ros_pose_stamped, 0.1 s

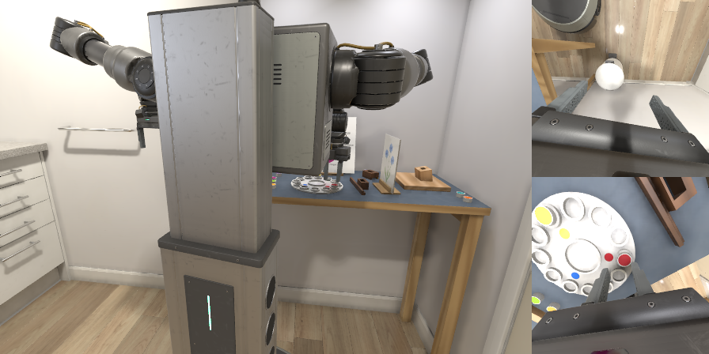R 476 -161 874, 0 0 -100, -21 -98 0, 38. L 343 532 974, 0 0 -100, 0 100 0, 110. Base. Camera -554 -239 1170, 91 30 -28, 32 -95 0
right_pose: {position: {x: 0.4760, y: -0.1614, z: 0.8737}, orientation: {x: -0.994, y: 0.106, z: 0.001, w: 0.000}}
right_gripper: {position: 0.0379}
left_pose: {position: {x: 0.3427, y: 0.5322, z: 0.9744}, orientation: {x: 0.000, y: -1.000, z: 0.000, w: 0.000}}
left_gripper: {position: 0.1100}
base: {forward: 0.0000, left: 0.0000, turn_left: 0.000}

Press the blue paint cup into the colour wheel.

right_pose: {position: {x: 0.4591, y: -0.1193, z: 0.8914}, orientation: {x: -0.994, y: 0.105, z: 0.001, w: -0.001}}
left_pose: {position: {x: 0.3429, y: 0.5327, z: 0.9739}, orientation: {x: 0.000, y: -1.000, z: 0.000, w: 0.000}}
